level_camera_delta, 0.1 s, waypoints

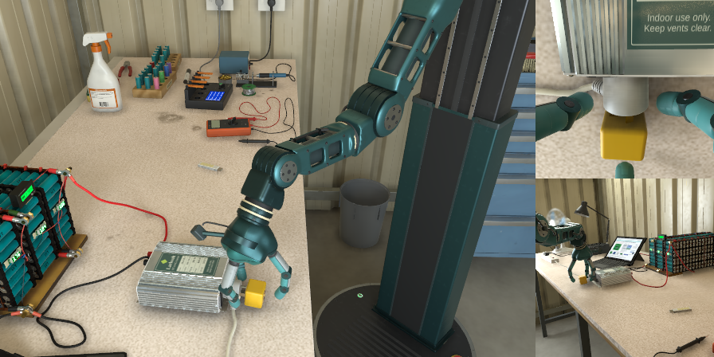R -32 649 647, -2 100 -2, 61 3 79, 73, tips 0 -39 152, 34 20 153, -48 28 153. Camera 687, 0 53 85, 100 0 0

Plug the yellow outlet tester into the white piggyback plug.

R492500502502499498499t500499500i500501500m500500500
